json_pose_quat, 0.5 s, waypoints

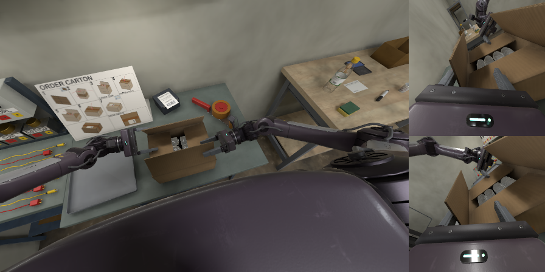R 369 -99 149, 1 98 -18, 83 -11 -55, 81. L 477 99 149, -1 -98 -19, -83 11 -55, 81. Base. Head -17 60. Camera 116 -20 715, 47 -15 -87, -30 -95 0
{"right": {"position": [0.369, -0.099, 0.149], "rotation": [0.563, -0.679, -0.361, -0.303], "gripper": 0.081}, "left": {"position": [0.477, 0.099, 0.149], "rotation": [0.302, 0.359, -0.681, 0.562], "gripper": 0.081}, "base": [0.000, 0.000, 0.000], "head": [-0.302, 1.049]}

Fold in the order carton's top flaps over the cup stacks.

{"right": {"position": [0.386, -0.103, 0.137], "rotation": [0.577, -0.700, -0.322, -0.271], "gripper": 0.048}, "left": {"position": [0.461, 0.103, 0.137], "rotation": [0.271, 0.321, -0.702, 0.576], "gripper": 0.048}}
